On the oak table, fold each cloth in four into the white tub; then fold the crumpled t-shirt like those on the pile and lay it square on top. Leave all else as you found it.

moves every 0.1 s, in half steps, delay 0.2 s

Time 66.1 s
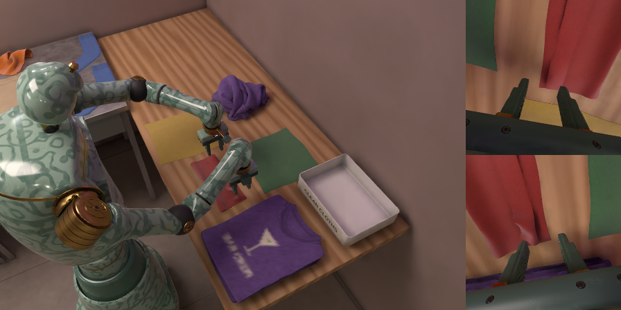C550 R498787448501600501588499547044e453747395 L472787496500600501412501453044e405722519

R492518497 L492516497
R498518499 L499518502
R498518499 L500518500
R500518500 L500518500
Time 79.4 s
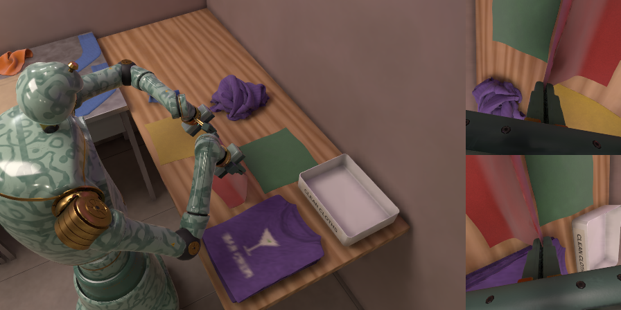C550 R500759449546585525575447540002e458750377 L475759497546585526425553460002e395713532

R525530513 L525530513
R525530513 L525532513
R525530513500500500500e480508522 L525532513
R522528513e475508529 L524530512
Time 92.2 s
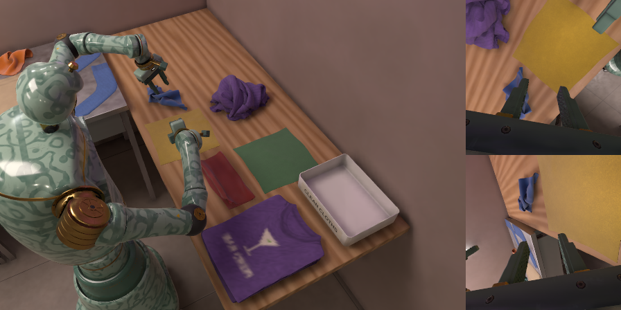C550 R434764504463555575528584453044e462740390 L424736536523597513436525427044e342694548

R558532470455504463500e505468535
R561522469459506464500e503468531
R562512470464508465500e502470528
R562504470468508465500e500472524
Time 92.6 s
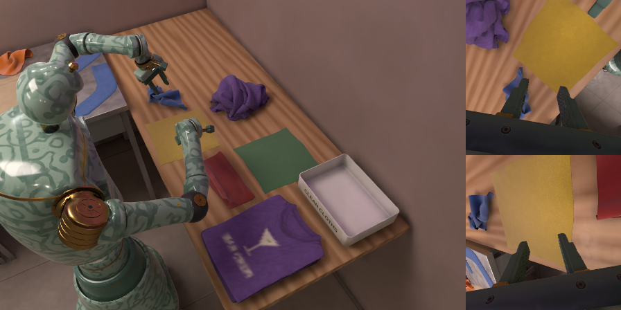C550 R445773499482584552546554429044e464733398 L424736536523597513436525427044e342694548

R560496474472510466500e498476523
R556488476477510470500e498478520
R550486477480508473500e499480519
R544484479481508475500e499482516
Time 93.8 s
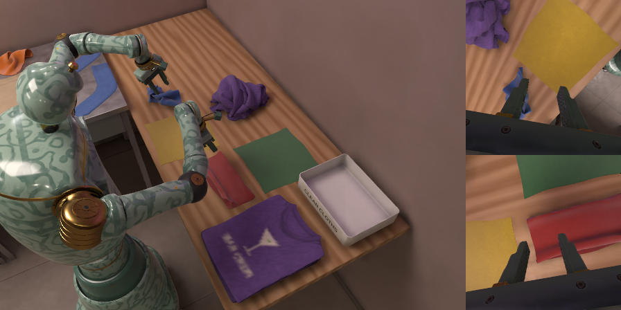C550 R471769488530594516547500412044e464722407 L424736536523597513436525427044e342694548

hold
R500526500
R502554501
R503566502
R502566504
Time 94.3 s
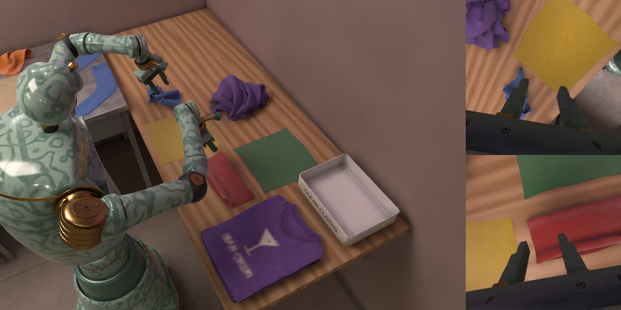C550 R471769488530594516548500412044e463722407 L424736536523597513436525427044e342694548

R500564503
R502562501
R502546501
R500528500
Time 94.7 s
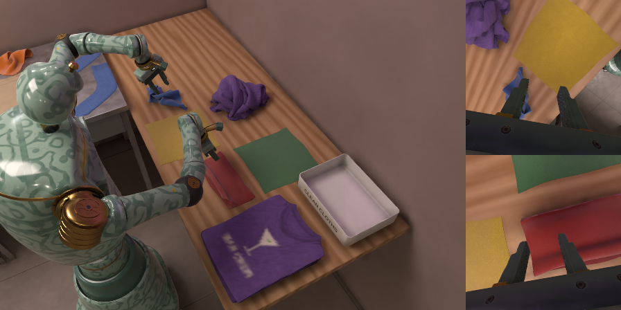C550 R471785489530594516548500412044e459728408 L424736536523597513436525427044e342694548

R498518499500500500500
R498516499
R500516500
R500514500
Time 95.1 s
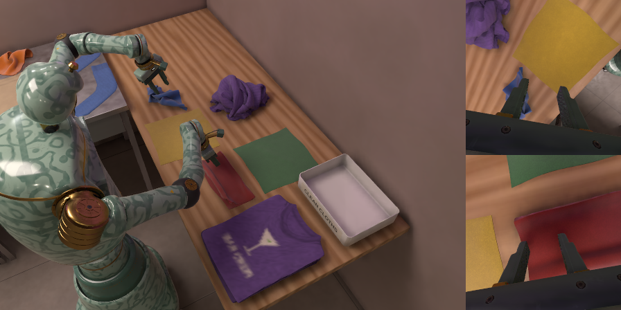C550 R472792489530594516547500412044e457731408 L424736536523597513436525427044e342694548

R501508498
R498502499
hold
hold
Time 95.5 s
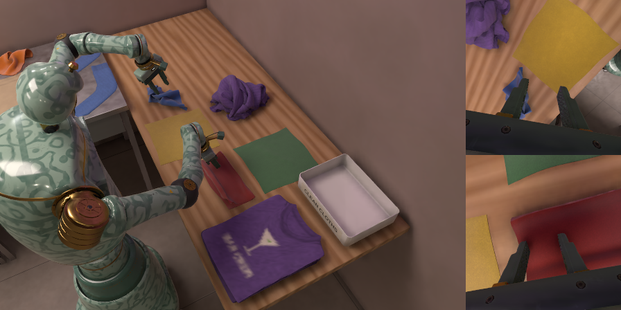C550 R472795489530594516547500412044e456732409 L424736536523597513436525427044e342694548

R500500500500500500495
hold
hold
hold
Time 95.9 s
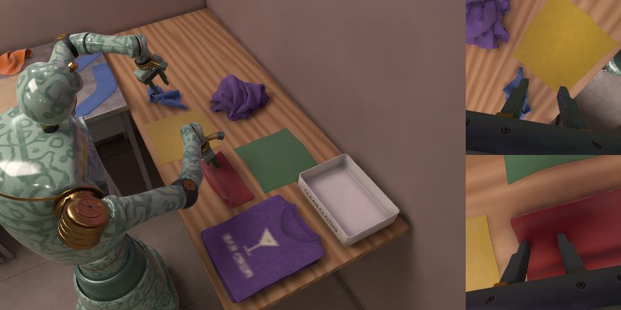C550 R472795489530594516547500412042e456732409 L424736536523597513436525427044e342694548

R501500498500500500494
hold
hold
R498500499500500500495
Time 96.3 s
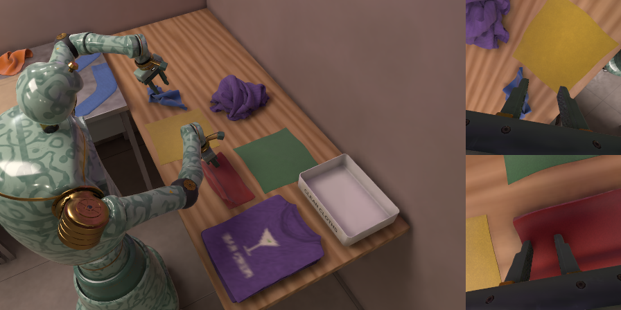C550 R472795489530594516547500412033e456732409 L424736536523597513436525427044e342694548

hold
hold
R500498500500500500494
hold
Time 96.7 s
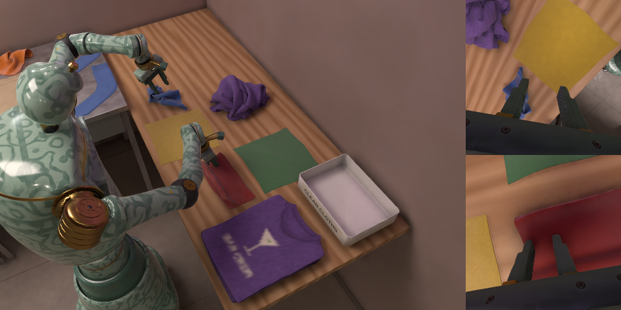C550 R472795489530594516547500412028e456732409 L424736536523597513436525427044e342694548

hold
hold
R498500499500500500495
hold
hold
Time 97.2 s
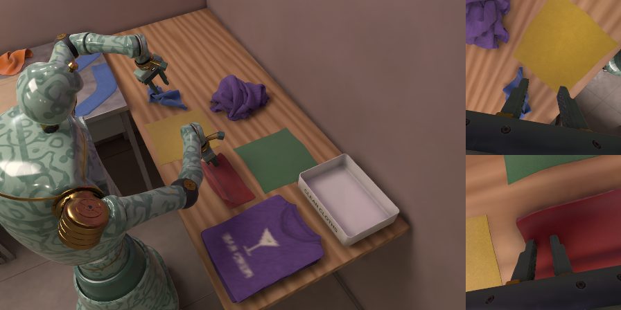C550 R472795489530594516547500412022e456732409 L424736536523597513436525427044e342694548

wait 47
R500498500500500500493
hold
hold
hold
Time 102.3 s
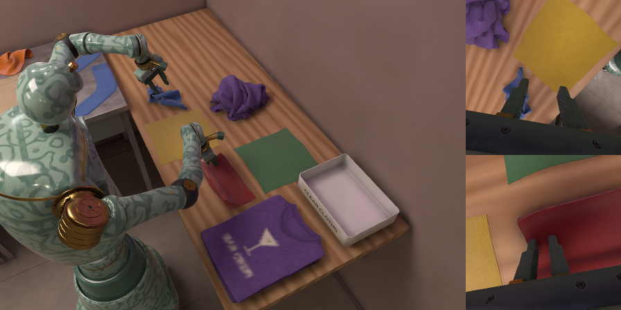C550 R471795489530594516547500412009e456732409 L424736536523597513436525427044e342694548

R500500497500500500497
hold
R500500500500500500505
hold
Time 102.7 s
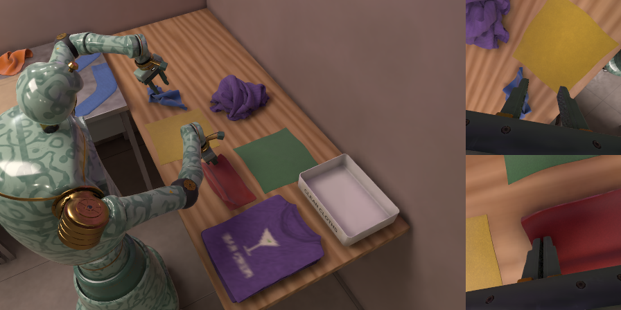C550 R471795489530594516547500412003e456732409 L424736536523597513436525427044e342694548

R500498500500500500495
hold
hold
hold
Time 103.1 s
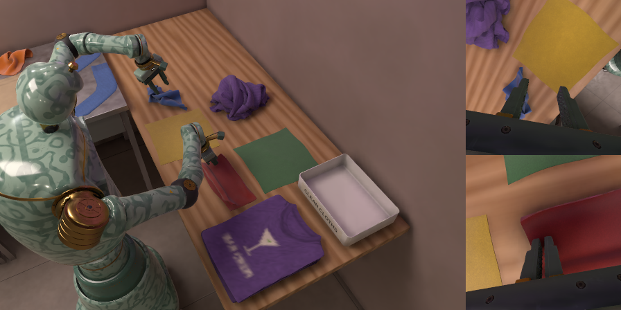C550 R472795489530594516547500412000e456732409 L424736536523597513436525427044e342694548

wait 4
R501484496
R503470492
R504464491 L498498499
R504462491
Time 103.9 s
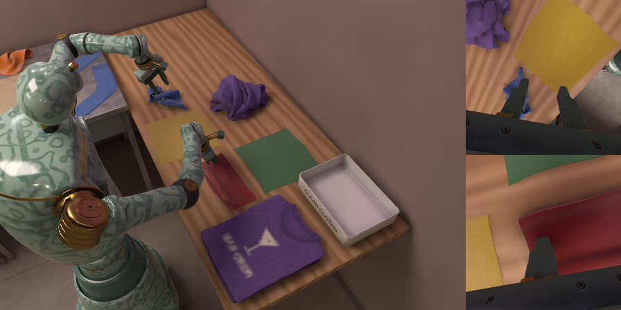C550 R472793489530594516547500412000e457732408 L424736536523597513436525427044e342694548

R504462491
R506462492
R503464492e517482493
R503464492
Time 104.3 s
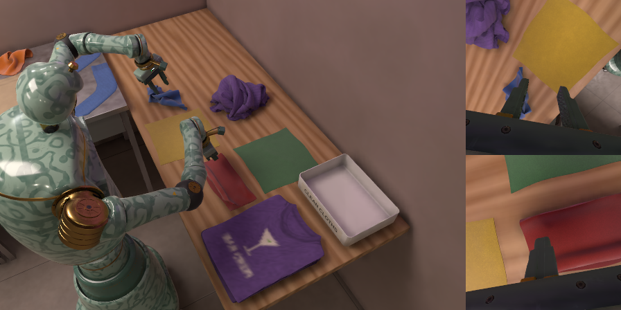C550 R473785487530594516547500412000e460730406 L423736536523597513436525427044e342694548

R504462491
R503464492
R502476494
hold
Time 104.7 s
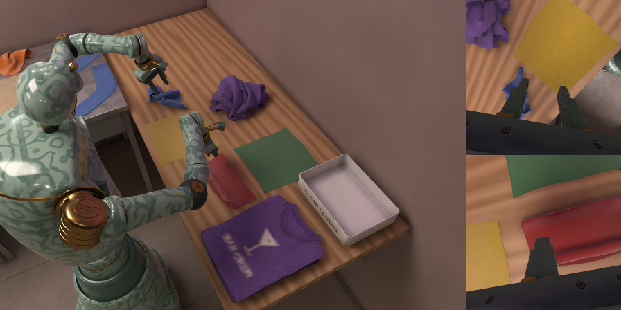C550 R474778485530594516548500412000e463727404 L423736536523597513436525427044e342694548

hold
hold
R499512502500500500510
R499524502500500500520
R499528502
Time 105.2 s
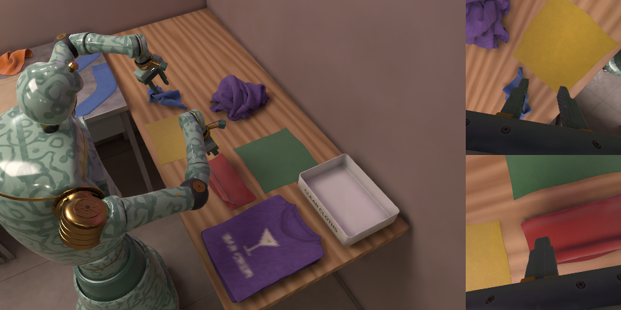C550 R474776485530594516547500412000e464725404 L423736536523597513436525427044e342694548

R499526502501500498510
R497526500
R497528500500500500510
R499528502
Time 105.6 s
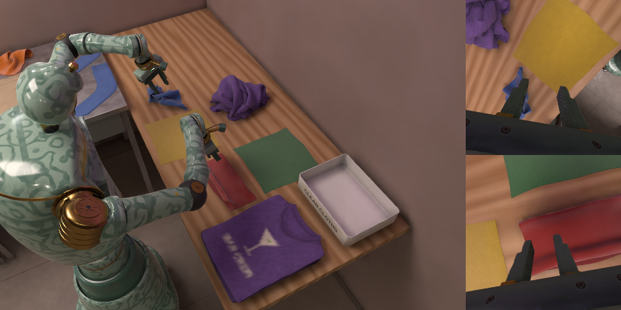C550 R474781485530594516547500412030e463728404 L423736536523597513436525427044e342694548

R498526503500500500510
R499526502
R499526502
R500522500
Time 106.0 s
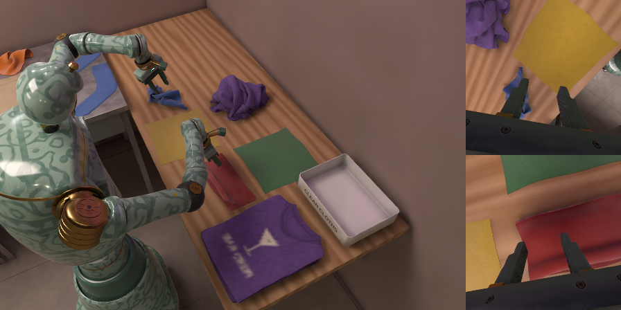C550 R473787486530594516547500412050e461730405 L423736536523597513436525427044e342694548

R499518502
R498516499
R498516499
R501514498
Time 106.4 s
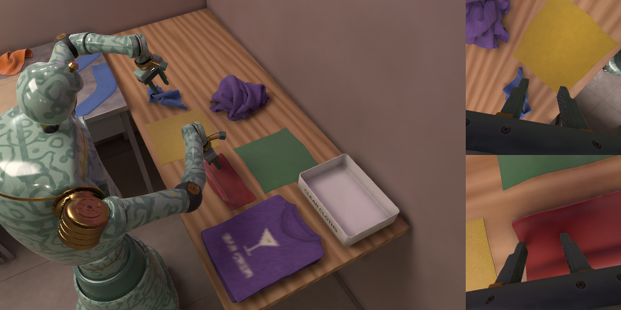C550 R473792486530594516547500412050e459732405 L423736536523597513436525427044e342694548

R500514500
hold
hold
R498504499
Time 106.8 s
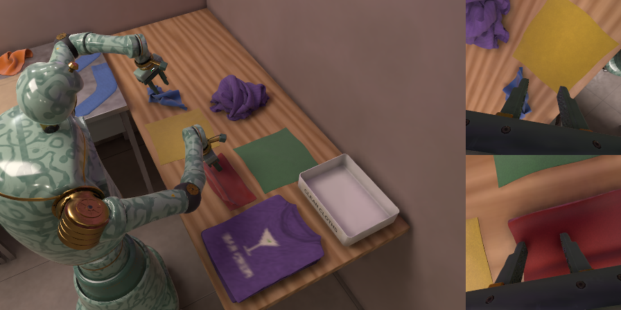C550 R473795486530594516547500412050e458733406 L423736536523597513436525427044e342694548

hold
R498504499500500500490
R498504499500500500490
hold
hold
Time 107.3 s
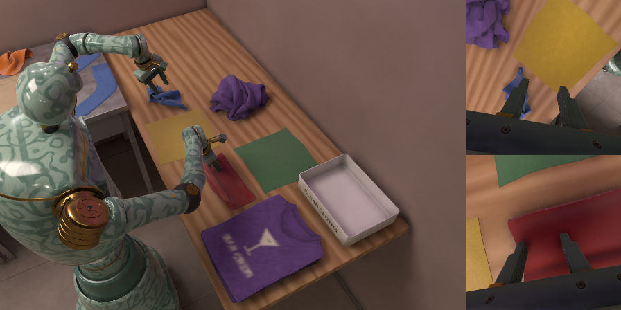C550 R473796486530594517547500412048e458733405 L423736536523597513436525427044e342694548

R500504497497500500492
hold
hold
hold
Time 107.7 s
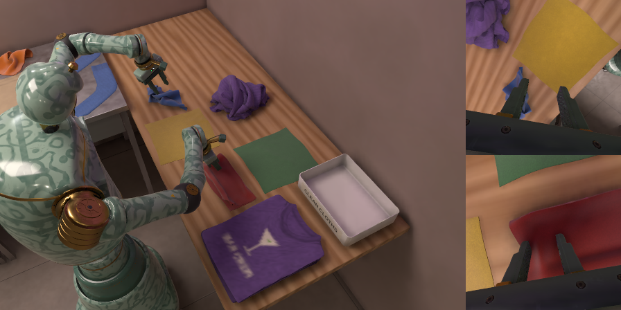C550 R473796486530594516547500412032e458733405 L423736536523597513436525427044e342694548

R501504498500500500490
R501504498500500500490
R502504497498500499503
R502504497498500499493
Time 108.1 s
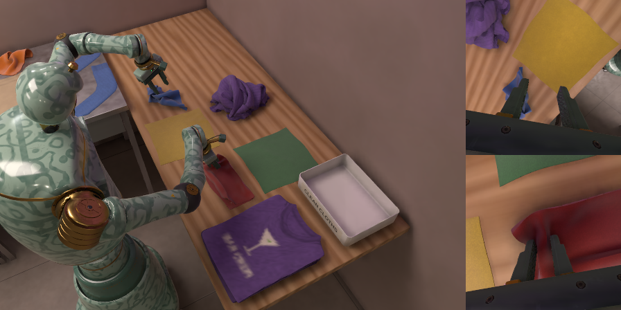C550 R473796486530594517547501412022e458733406 L423736536523597513436525427044e342694548

hold
hold
hold
R501504498500500500492
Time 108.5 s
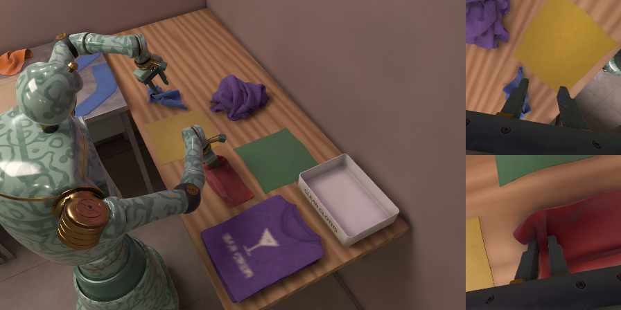C550 R473796486530594517547500412015e458733405 L423736536523597513436525427044e342694548

R501504498500500500492
hold
R500504497498500499495
R500504497498500499495
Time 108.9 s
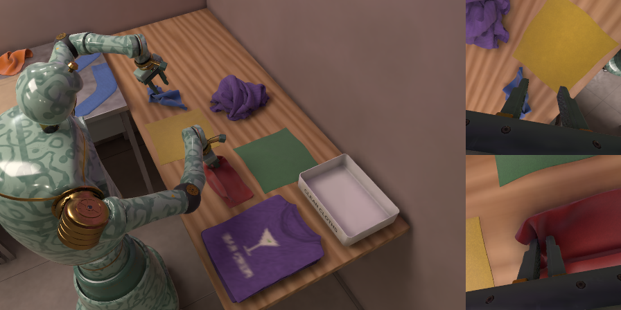C550 R473796486530594517547501412011e458733405 L423736536523597513436525427044e342694548

R501504498497500500495
R501504498499500502495
R501504498500500500495
hold
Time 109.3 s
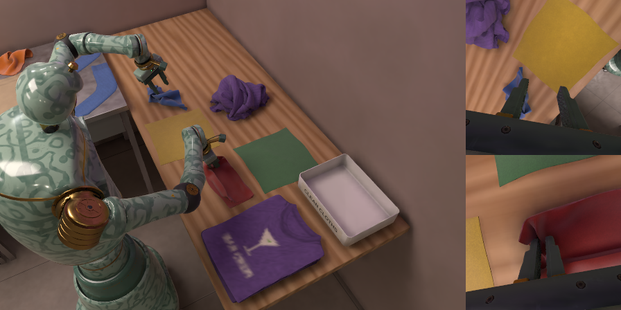C550 R473796486530594516547500412009e458733406 L423736536523597513436525427044e342694548

hold
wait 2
R504482491
R506460485
R509446484e527480482
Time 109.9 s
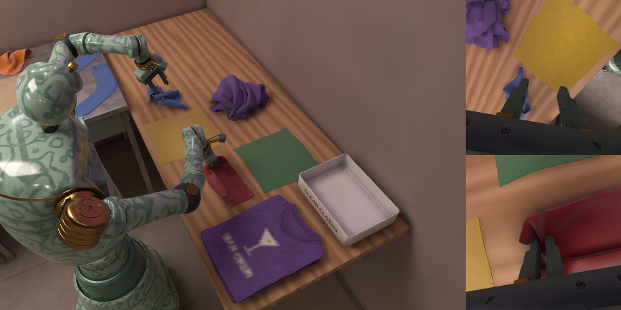C550 R473796486530594516547500412009e458733405 L423736536523597513436525427044e342694548

R509444484e526476487
R509444484
R508446486
R509444484
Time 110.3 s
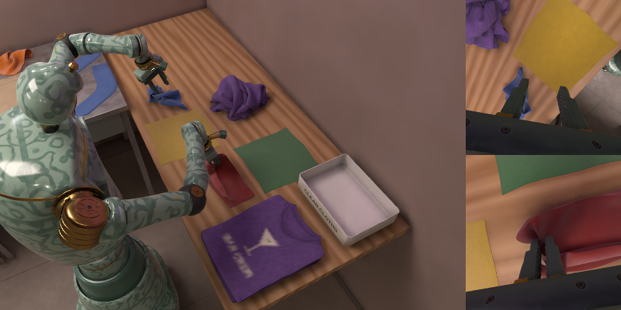C550 R475786483530594517547500412008e463730402 L423736536523597513436525427044e342694548

R509444484
R513444478
R515440471
R519440469
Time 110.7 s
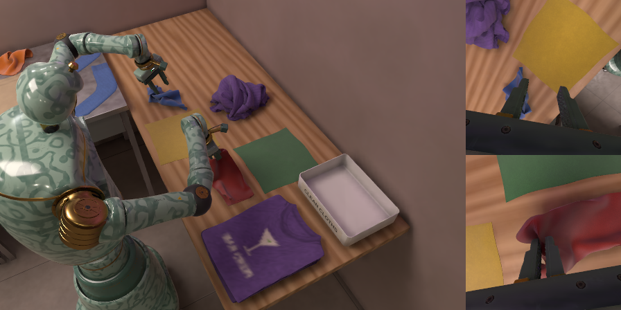C550 R476775480530594516547500412008e467726399 L423736536523597513436525427044e342694548

R519440469
R519440469
R517440468
R517438468
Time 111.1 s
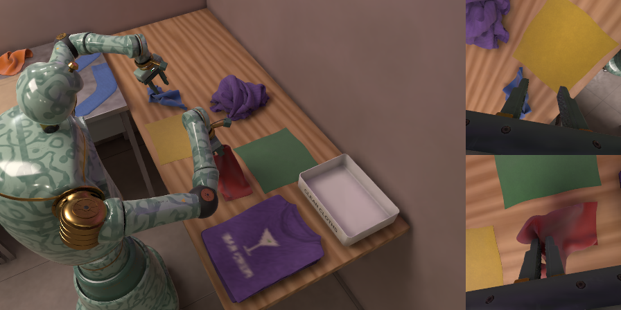C550 R480762474530594517547500412008e473721394 L423736536523597513436525427044e342694548

R518440471
R518442474
R518446478
R515446481
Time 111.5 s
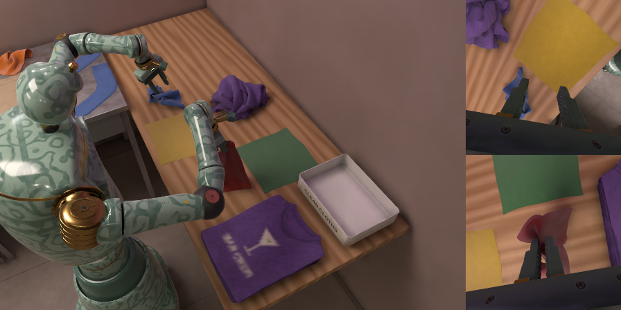C550 R484750468530594516547500412008e477713389 L423736536523597513436525427044e342694548

R517446483
R517446483
R515448481
R515448481
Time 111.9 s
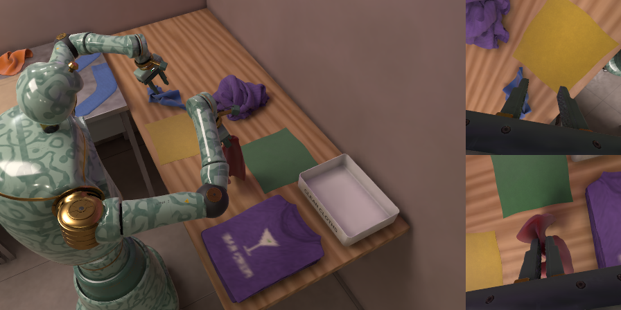C550 R487740464530594516547500412008e480705385 L423736536523597513436525427044e342694548

R517448483
R518446481
R515450481
R508468489e502486494
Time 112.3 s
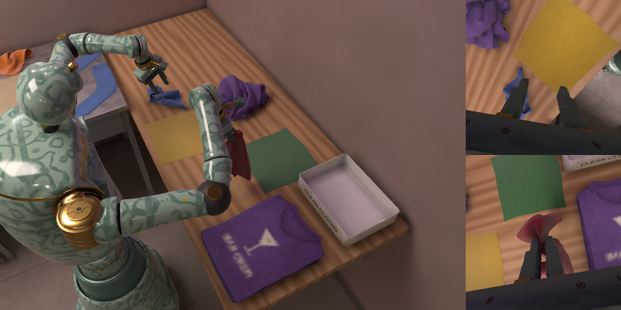C550 R491729460530594516547500412008e482697382 L423736536523597513436525427044e342694548

hold
hold
R500500500500500500500
hold
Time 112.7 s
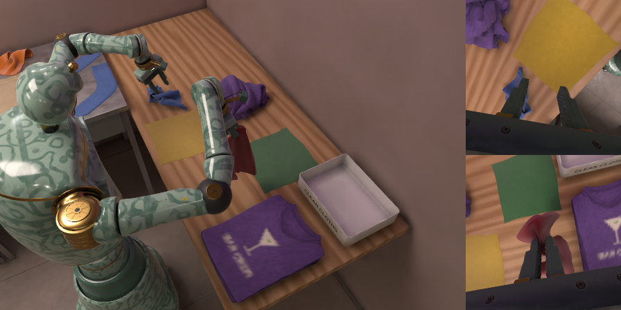C550 R494721457530594516547500412008e483694381 L423736536523597513436525427044e342694548

hold
hold
hold
hold
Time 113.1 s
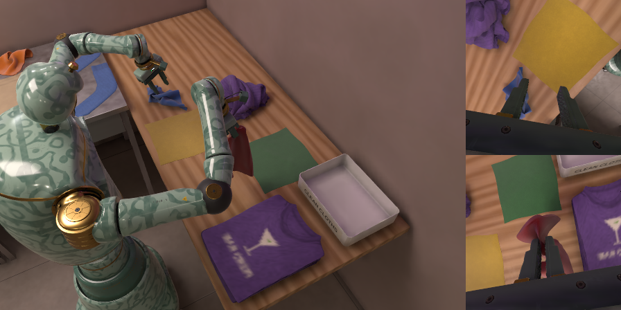C550 R494721458530594516547500412008e483694381 L423736536523597513436525427044e342694548

hold
hold
hold
hold
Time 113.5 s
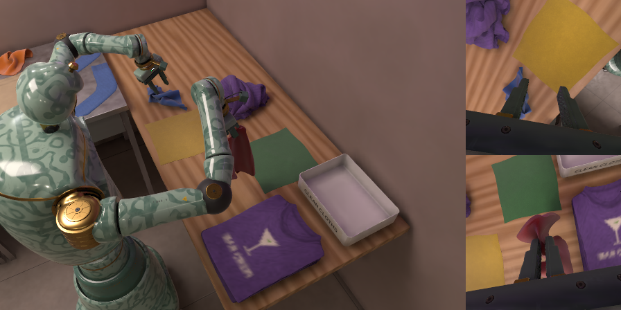C550 R494721458530594516547500412008e483694381 L423736536523597513436525427044e342694548

hold
hold
hold
hold
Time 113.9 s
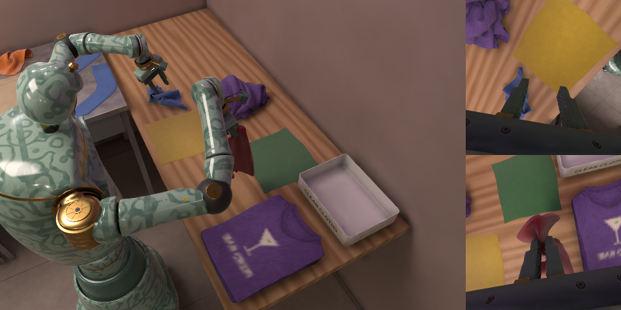C550 R494721458530594516547500412008e483694381 L423736536523597513436525427044e342694548

hold
hold
hold
hold
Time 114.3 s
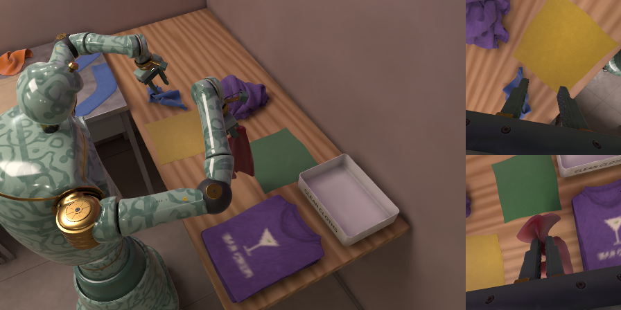C550 R494721458530594516547500412008e483694381 L423736536523597513436525427044e342694548

hold
R496500502
R482508522
R469518541
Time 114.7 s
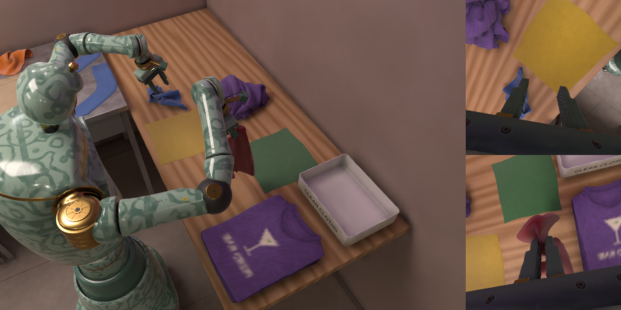C550 R494721458530594516547500412008e483694381 L423736536523597513436525427044e342694548

R459522555
R459522555
R460522553
R460522553e476518552
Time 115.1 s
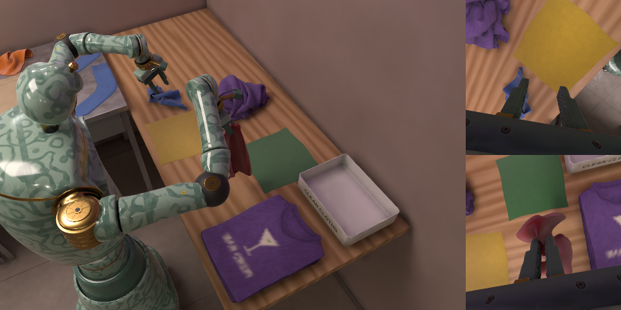C550 R490724463530594516547500412008e481694388 L423736536523597513436525427044e342694548

R459522555
R458524553
R458524553
R463524550
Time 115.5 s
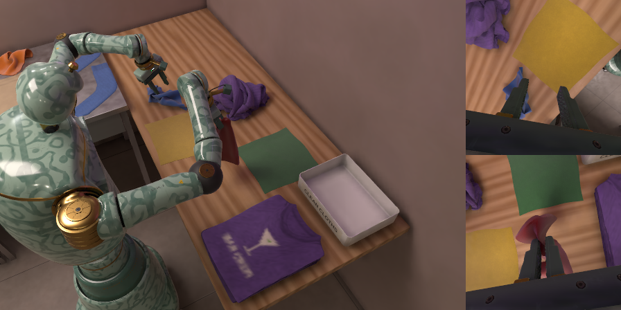C550 R480729476530594516547500412008e476697399 L424736536523597513436525427044e342694548

R478526528
R494530505
R502534494
R504534491
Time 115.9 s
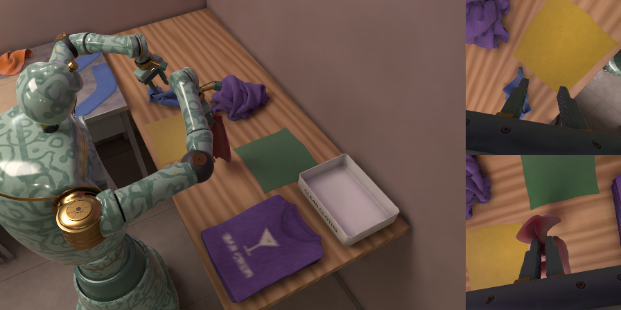C550 R473734486530594515547499412008e470699408 L423736536523597513436525427044e342694548

R508526486
R509522480
R513518475
R514518473
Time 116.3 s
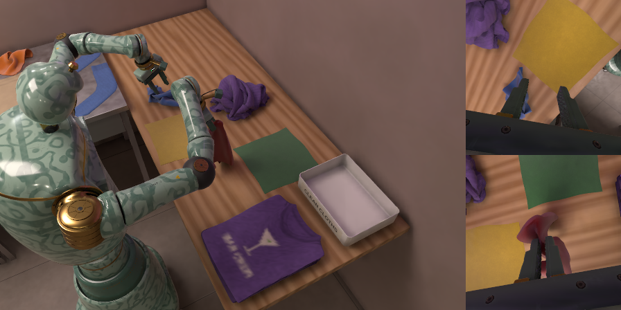C550 R474742484530594516547500412008e471704406 L423736536523597513436525427044e342694548

R513518475e510522475
R512520476
R513522475
R514520473
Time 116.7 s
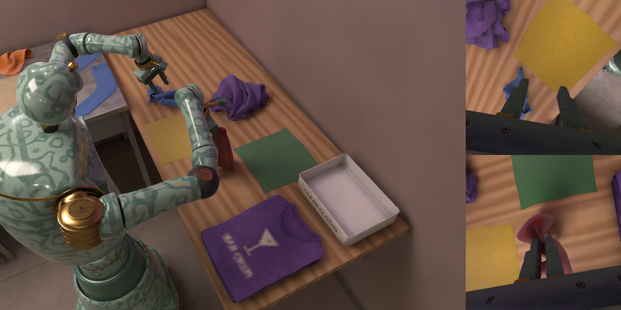C550 R476745480530594516547500412008e473707400 L424736536523597513436525427044e342694548

R512522472
R514522473
R514522473
R514524473
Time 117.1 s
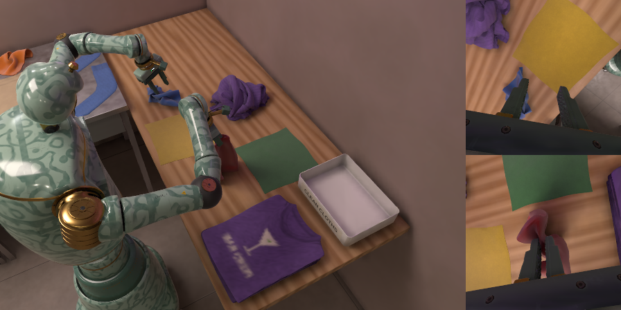C550 R479750474530594516547500412008e475711395 L423736536523597513436525427044e342694548

R512524472
R514524473
R514526473
R515528471
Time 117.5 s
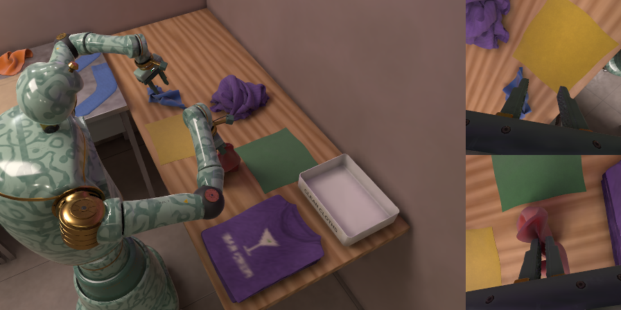C550 R482756468530594516547500412008e477715388 L423736536523597513436525427044e342694548

R516530470
R515532471
R513532470
R513530470
